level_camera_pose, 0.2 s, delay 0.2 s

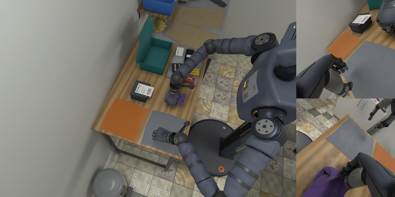R 155 1176 580, 7 97 23, -29 25 -92, 0, tips 15 38 124, 22 50 125, 3 49 125, -13 47 122, -28 49 109. L 71 1114 322, 0 100 0, 82 0 -57, 36, tips 15 -21 125, 21 -72 125, 4 -72 125, -12 -72 122, -28 -74 109. Base. Camera 1217, -1 89 46, 100 1 0
R539794395507597523471525408000t500500500i500500500m500500500r500500500l500500500 L518778330500600500582500443036t500500500i500500500m500500500r500500500l500500500 B500500500

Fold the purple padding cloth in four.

R538798392508596526471527408000t504532485i496482491m502491495r500501500 L518778331500600500582500443036t500501500m500499500l501501500
